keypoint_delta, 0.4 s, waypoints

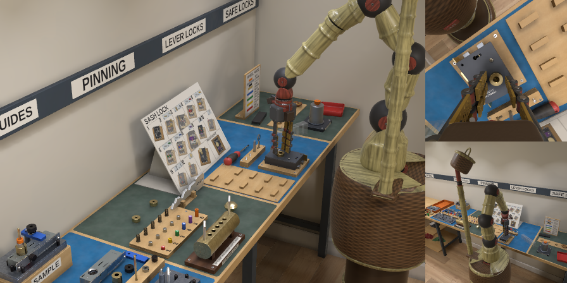R 258 1058 2167, -1 100 0, -84 -1 -54, 38. Base. Camera 1137, 0 43 90, 100 0 0

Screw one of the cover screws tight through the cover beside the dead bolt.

R428478505486500495515500506 B500500500
